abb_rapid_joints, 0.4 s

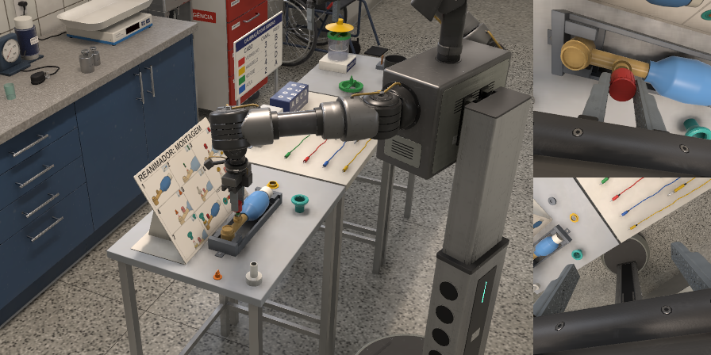R joints 136 -10 -142 51 -84 71 131, 587 -103 530, 0 0 -100, 0 -100 0, 110. L joints 89 57 -109 107 -71 -6 160, 455 410 113, 0 0 -100, 38 -93 0, 28. Torso joints 866. Camera -876 1585 1265, 61 -60 -51, -70 -72 0
T_ROB_R: MoveAbsJ [136.4,-10.3,-142.4,50.8,-83.9,71.3,131.1], vmax, fine, tool0;
T_ROB_R: g_MoveTo 110.0;
T_ROB_L: MoveAbsJ [89.1,57.4,-109.5,106.6,-70.7,-6.1,160.3], vmax, fine, tool0;
T_ROB_L: g_MoveTo 28.1;
Set_torso [866.5];

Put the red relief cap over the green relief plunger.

T_ROB_R: MoveAbsJ [136.4,-10.3,-142.5,50.8,-83.9,71.4,131.1], vmax, fine, tool0;
T_ROB_L: MoveAbsJ [86.3,56.8,-109.7,104.8,-68.5,-7.5,163.1], vmax, fine, tool0;
T_ROB_L: g_MoveTo 22.8;
